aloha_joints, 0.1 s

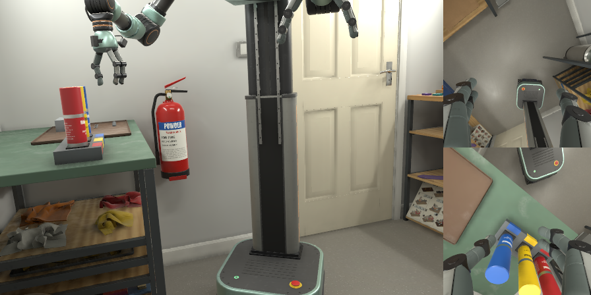R joints 2 41 105 42 -103 -64, 424 -414 1066, 1 0 -100, 27 96 0, 69, tips 0 -44 145, 12 42 146, -12 43 146. L joints 39 -1 76 -1 -115 90, 595 232 1133, 0 0 -100, 0 -100 0, 126, tips 0 75 145, 12 -74 147, -12 -74 147. Torso joints 943. Base. Camera 1415 284 1058, -93 -32 -20, -31 95 -6
[0.678, -0.011, 1.333, -0.009, -2.010, 1.573, 1.00, 0.000, 0.075, 0.145, 0.012, -0.074, 0.147, -0.012, -0.074, 0.147, 0.035, 0.713, 1.829, 0.736, -1.791, -1.126, 0.55, 0.000, -0.044, 0.145, 0.012, 0.042, 0.146, -0.012, 0.043, 0.146, 0.943, 0.000, 0.000, 0.000]

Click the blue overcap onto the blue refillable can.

done
